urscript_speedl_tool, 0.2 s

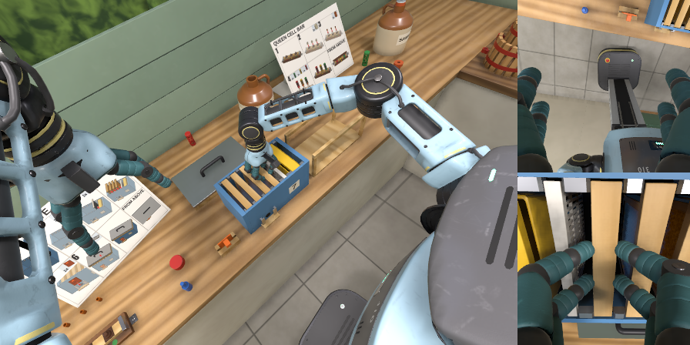R -90 682 485, 0 100 0, -74 0 -67, 16, tips 19 -15 131, 19 17 131, -19 16 131, -19 -17 131. L -247 296 172, 0 100 0, 65 0 76, 112, tips 19 64 131, 19 -64 131, -19 -64 131, -19 64 131. Base. Camera 1673, -12 81 57, 99 15 0

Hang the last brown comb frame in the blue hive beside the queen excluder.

speedl(in_tool([-0.002, -0.006, 0.000, 0.00, 0.00, 0.00]), a=5) # right
rq_move(213) # right
set_thumb([0.000, -0.046, 0.010]) # right
set_index([0.000, 0.066, 0.020]) # right
set_middle([0.000, 0.061, 0.015]) # right
set_ring([0.000, -0.056, 0.015]) # right
speedl(in_tool([0.010, 0.032, 0.128, -0.02, 0.18, 0.09]), a=5) # left
rq_move(47) # left
set_thumb([0.000, -0.006, 0.002]) # left
set_index([0.000, 0.000, 0.000]) # left
set_middle([0.000, 0.000, 0.000]) # left
set_ring([0.000, 0.000, 0.000]) # left
set_base([0.000, 0.000, 0.00])
